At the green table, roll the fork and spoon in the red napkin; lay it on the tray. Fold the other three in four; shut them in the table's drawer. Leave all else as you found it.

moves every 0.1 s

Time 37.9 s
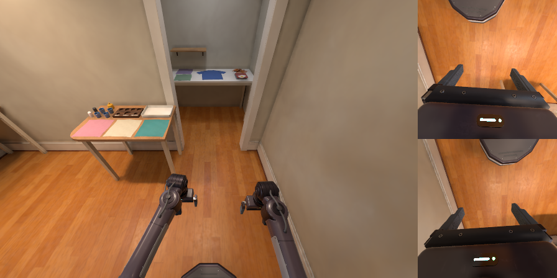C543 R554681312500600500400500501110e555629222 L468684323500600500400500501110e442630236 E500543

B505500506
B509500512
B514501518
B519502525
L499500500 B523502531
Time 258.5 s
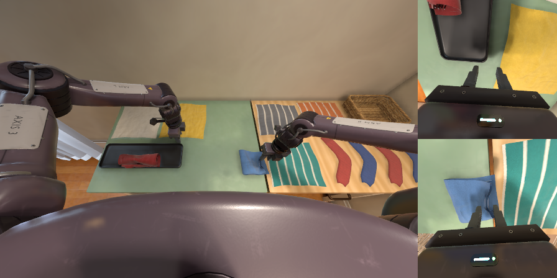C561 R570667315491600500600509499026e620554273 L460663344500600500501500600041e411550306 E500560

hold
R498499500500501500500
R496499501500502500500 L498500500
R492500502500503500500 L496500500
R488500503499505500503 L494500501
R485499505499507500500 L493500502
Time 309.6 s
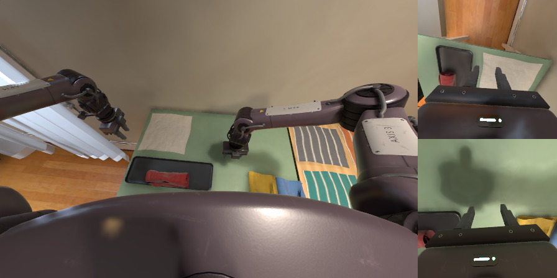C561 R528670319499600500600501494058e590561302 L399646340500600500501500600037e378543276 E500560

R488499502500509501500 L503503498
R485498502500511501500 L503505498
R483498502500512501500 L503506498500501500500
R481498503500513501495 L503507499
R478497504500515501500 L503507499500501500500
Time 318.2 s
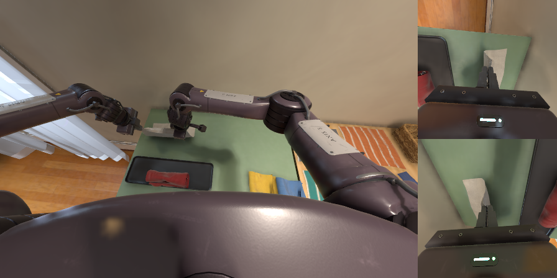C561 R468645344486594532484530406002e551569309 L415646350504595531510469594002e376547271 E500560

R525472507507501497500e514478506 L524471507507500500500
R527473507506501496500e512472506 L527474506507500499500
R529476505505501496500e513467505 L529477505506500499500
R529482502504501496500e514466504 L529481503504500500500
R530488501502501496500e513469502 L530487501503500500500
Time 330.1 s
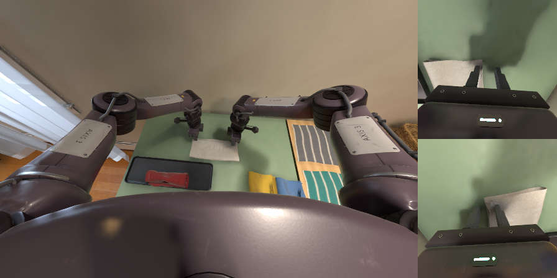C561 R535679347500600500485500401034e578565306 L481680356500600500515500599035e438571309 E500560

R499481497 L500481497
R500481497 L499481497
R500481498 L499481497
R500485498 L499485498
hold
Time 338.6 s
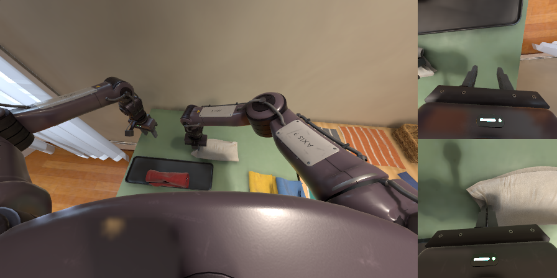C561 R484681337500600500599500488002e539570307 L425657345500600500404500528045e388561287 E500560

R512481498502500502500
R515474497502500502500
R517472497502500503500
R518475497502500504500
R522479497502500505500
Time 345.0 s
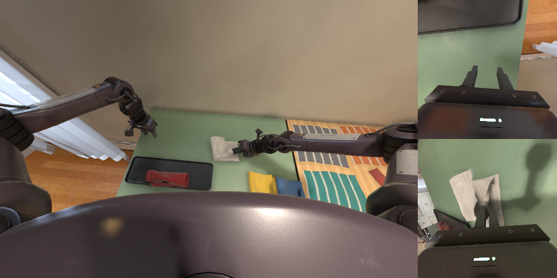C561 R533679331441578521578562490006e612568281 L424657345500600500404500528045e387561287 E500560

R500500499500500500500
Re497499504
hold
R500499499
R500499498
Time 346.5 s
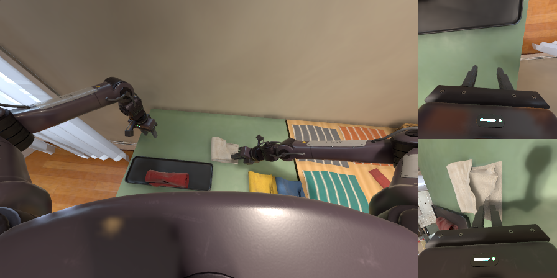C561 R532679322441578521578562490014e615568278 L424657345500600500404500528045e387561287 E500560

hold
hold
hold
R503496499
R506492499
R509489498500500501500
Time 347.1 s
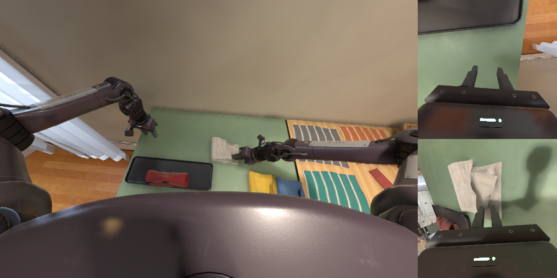C561 R534677321441578521578562490014e616567277 L424657345500600500404500528045e387561287 E500560

R511487498500500502503
R510488498500500502503
R506490500501500502506
R501493504501500503500
R497496508500499503511
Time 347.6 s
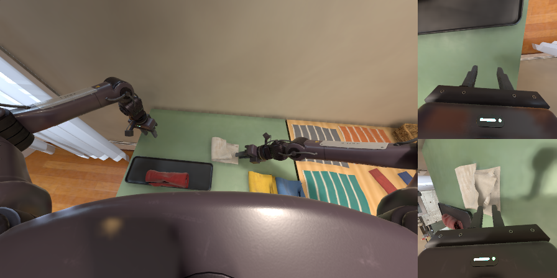C561 R537672322438575521575565490020e619564272 L424657345500600500404500528045e387561287 E500560

R493497513500499504500
R491497518501500504504
R490497519501500504500
R491497518501499504505
R493498514501500503500
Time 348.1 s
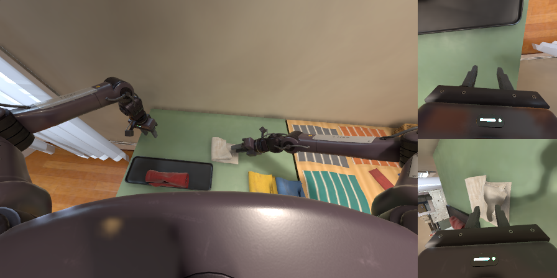C561 R533671332432570521570571492034e616566277 L424657345500600500404500528045e387561287 E500560

R495499509501500502500
R497499504
hold
hold
hold
R499501499
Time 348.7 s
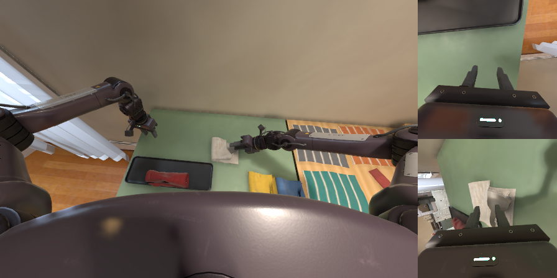C561 R532671334430569522569572493034e615567279 L424657345500600500404500528045e387561287 E500560

R497504500
R494508500
R492509500
R491508500
R491506500
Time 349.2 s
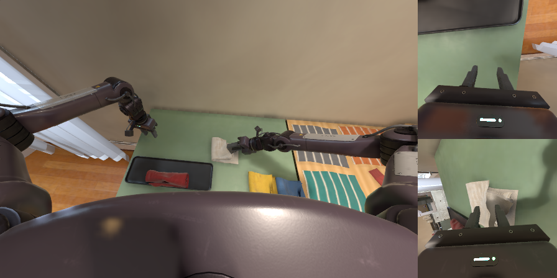C561 R528675335431569522569572493034e612570281 L424657345500600500404500528045e387561287 E500560

R491503500
R491501500
R490500500
R490500500
R490500500
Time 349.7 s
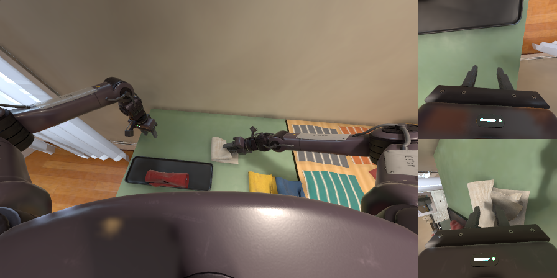C561 R523676335431569522569572493034e609572283 L424657345500600500404500528045e387561287 E500560

R491500500
R494499500
R497499499
R498499499
hold
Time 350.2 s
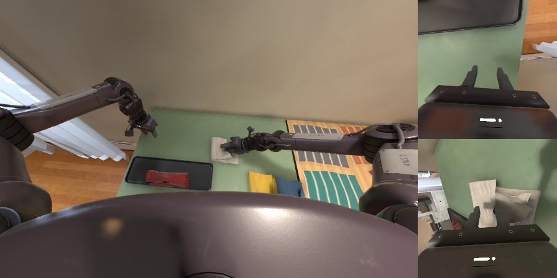C561 R520676336431569522569572493034e608573285 L424657345500600500404500528045e387561287 E500560

hold
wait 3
R502500499500500500493
R503502499500500500486
R503502498
R502502498500500500486
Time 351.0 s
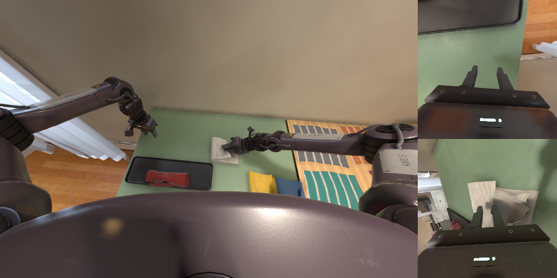C561 R520677336431569521569572493020e608574284 L424657345500600500404500528045e387561287 E500560

R503502499
R503502499500500500495
R503502499
R503502499500500500493
R502502498
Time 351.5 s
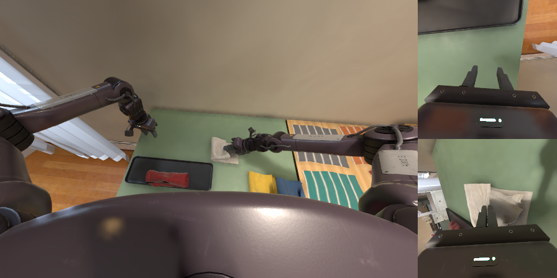C561 R522678336431569521569572492002e608574284 L424657345500600500404500528045e387561287 E500560

R502502498
hold
hold
hold
hold
R502496499
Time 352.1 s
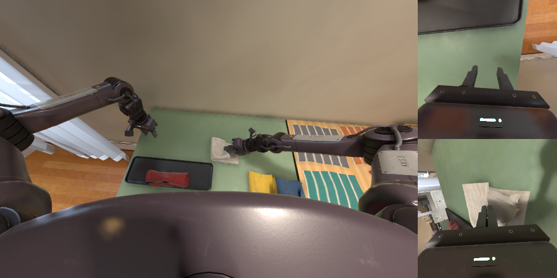C561 R522679335431569521569572492002e608575284 L424657345500600500404500528045e387561287 E500560

R504493498
R505490497
R506488497
R505489498
R504492498
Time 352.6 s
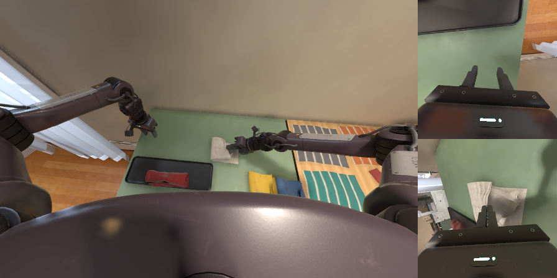C561 R525674335431569521569572492002e611571282 L424657345500600500404500528045e387561287 E500560

R502496498
hold
hold
R502499498
R504499497
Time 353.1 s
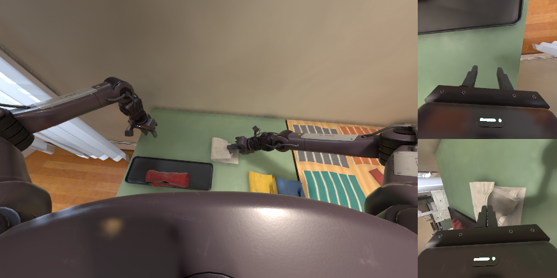C561 R526673334431569521569572492002e612570281 L424657345500600500404500528045e387561287 E500560

R506500497
R508500497e501497500
R510500496e502496499
R511500495
R510500495
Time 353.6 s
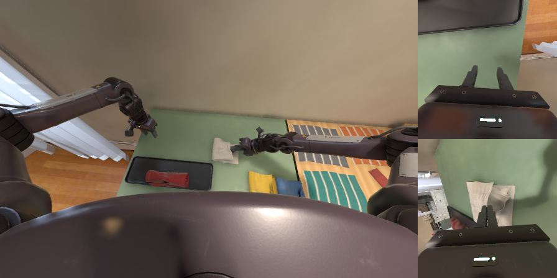C561 R531674332431569521569572492002e614569279 L424657345500600500404500528045e387561287 E500560

R509500495
R509501496
R509503496
R509505496
R509505496
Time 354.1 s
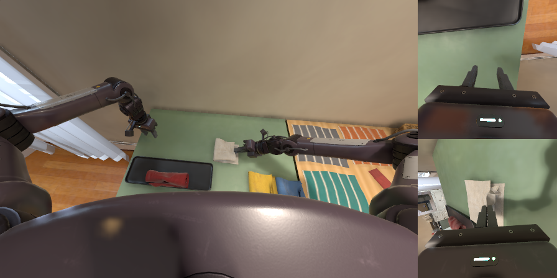C561 R536676331430569521569572492002e615569277 L424657345500600500404500528045e387561287 E500560

R509505497
R508506497
R505505497
R503503497
hold
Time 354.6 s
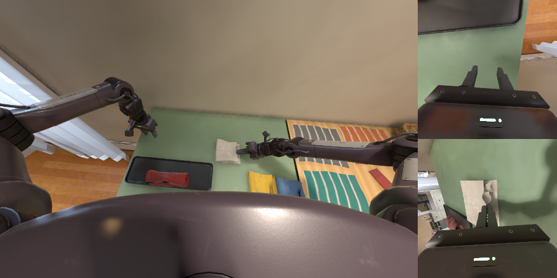C561 R539678329431569521569572492002e616570276 L424657345500600500404500528045e387561287 E500560

hold
hold
R502500499
R504500499
R506501498
R506501497
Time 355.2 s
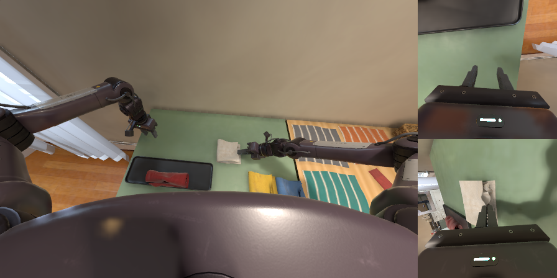C561 R541679329431569521569572492002e616570275 L424657345500600500404500528045e387561287 E500560

R505501497
R503500498501500500510
R501499499500500500507
R498497499500500500514
R497496500
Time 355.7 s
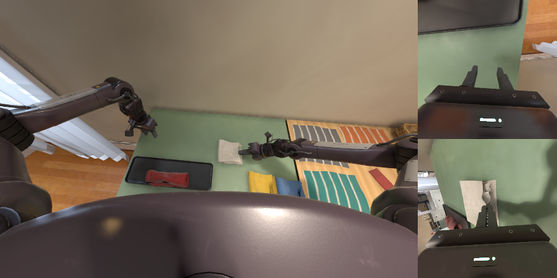C561 R541678329430569522569572493003e617569275 L424657345500600500404500528045e387561287 E500560

R497497499
R498498499
R500498500
R503498500
R506498499
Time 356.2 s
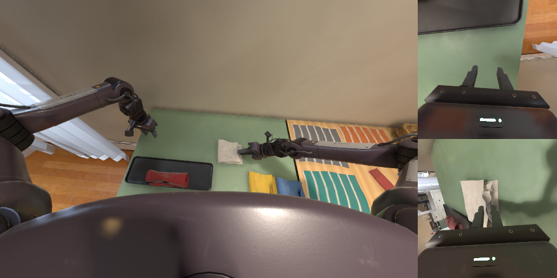C561 R542678329431569522569572493016e617569274 L424657345500600500404500528045e387561287 E500560

R509497498
R512496497
R513495497
R514494497500500500503
R515492496499501499500
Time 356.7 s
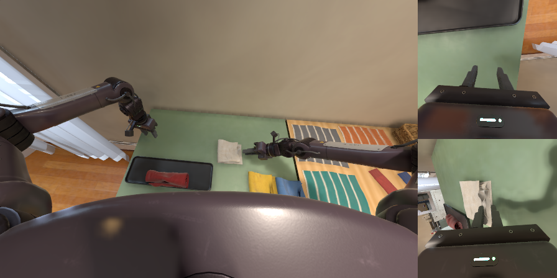C561 R549675328431569522569572492016e619566271 L424657345500600500404500528045e387561287 E500560

R516490495497502497506
R519486494495504494500
R521483493494506492509
R521481492494507491500
R521480491493507491500
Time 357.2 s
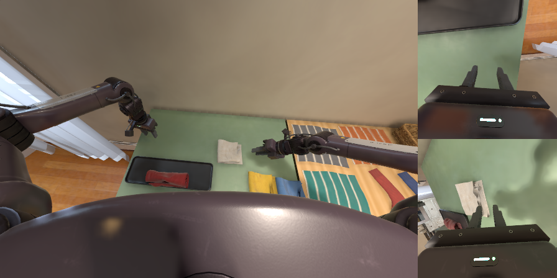C561 R560667324443579521576561478025e625558262 L424657345500600500404500528045e387561287 E500560

R519481492494507491500
R516484493495507492505
R512488495496505494500
R508492497497503495500
R504496498
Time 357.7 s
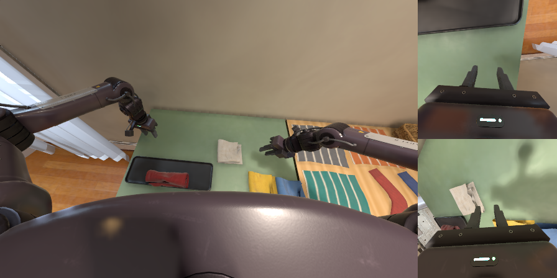C561 R567660322455587519580549466030e628554255 L424657345500600500404500528045e387561287 E500560

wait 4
R499499499
hold
R499500499
R499500499
hold
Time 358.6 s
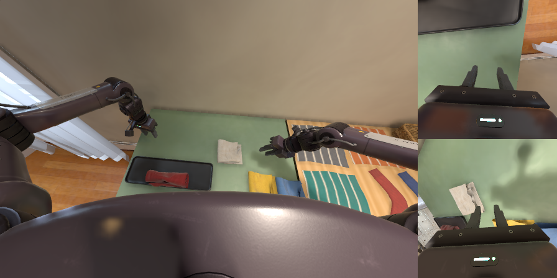C561 R567660322455587519580549466030e628554255 L424657345500600500404500528045e387561287 E500560

hold
R500498498499502500503 L505500498
R501497496499504499500 L512501497500499500503
R502495494499506498500 L522502496500498500500
R502494492498509498500 L531502494500498500500
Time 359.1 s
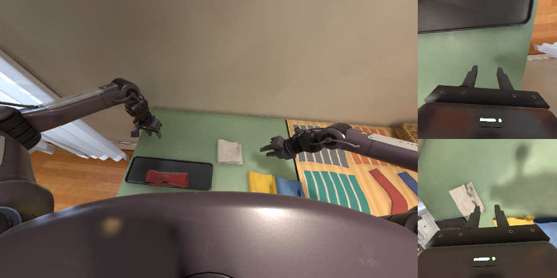C561 R567659320458588521578547459033e628554253 L431658344500600500404500526048e389562289 E500560

R503494490497512497500 L538503493500498500500
R503493488497513497504 L544504492500497500500
R503492487497515497500 L548505492500497500500e525508519
R503491487498516497500 L550506492500497500500e528507520
R503492487498516497500 L550506492501496500500
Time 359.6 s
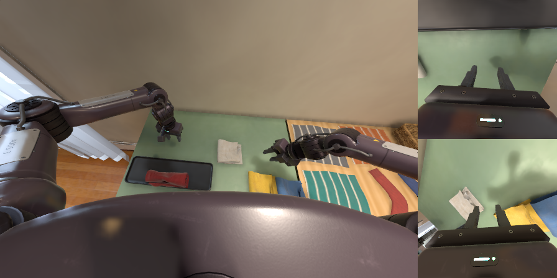C561 R569654314470592526566540436037e629552245 L457661340499600500402499521048e400566298 E500560

R503493487498516497503 L548505492501496500500e533507518
R502494487499515497500 L545505493500497500500e534504517
R501495487500514497500 L541505494500498500500
R500496488500513498500 L537506493500498499500
R500496488500513498500 L535505494500497499500
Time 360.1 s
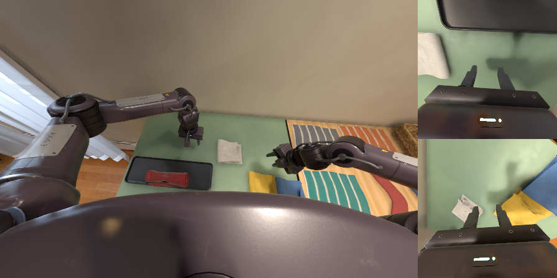C561 R570652307482593532547536420040e629552238 L481665337499600500401499515048e417570306 E500560

R500497487501514498500 L535506494500497500500
R501497487501515498503 L537507493500498500500
R501497487502515498500 L537507494500497499500
R500497487503515498500 L536507495500497499500
R500497488503514498500 L533507494500498499500e533504502
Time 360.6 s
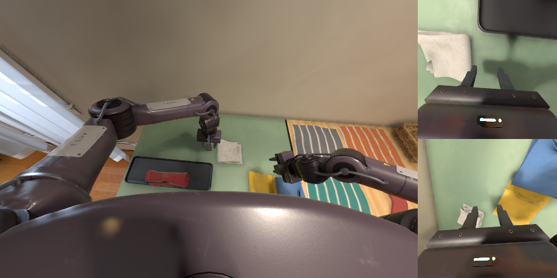C561 R571651301496592538524538411043e629551233 L501669334500600500400500510048e435576308 E500560

R499498488502513499500 L531506494501498499500
R499498489502511499500 L526505496501498500500
R500498492503509499500 L522505496500498500500
R500499494502506499500 L515503497
R499499495501504499503 L509501497
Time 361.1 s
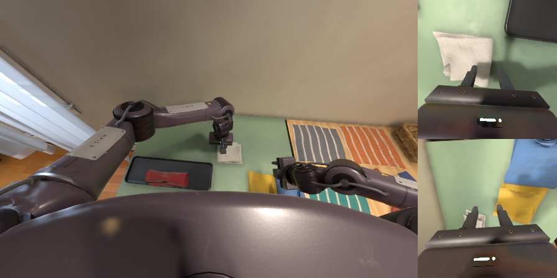C560 R571650297504591542508541409043e629551232 L514672332500600500400500507048e449577307 E500560

L503500499
L500500499
hold
R500499499
hold
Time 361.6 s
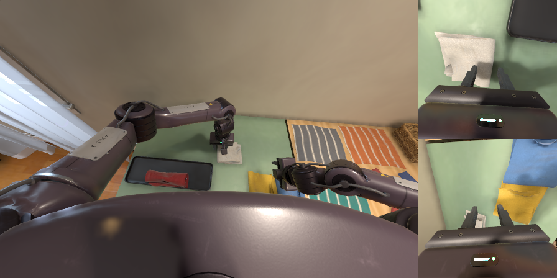C561 R571650296505591542508541409046e629551232 L514672332500600500400500507048e450578307 E500560

hold
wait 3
L497499500
hold
hold
hold
